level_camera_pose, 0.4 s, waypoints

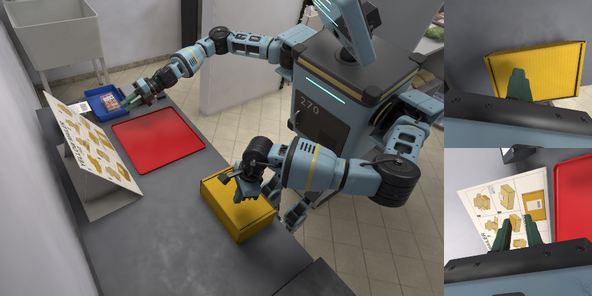R -336 724 904, -76 39 -52, 31 92 23, 25. L 110 716 473, -14 99 -3, -22 0 97, 0. Base. Camera 1734, 6 72 69, 100 -9 0
R416681476424539448531592523025 L527679368486599497478500597000 B500500500

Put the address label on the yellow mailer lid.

B516439499
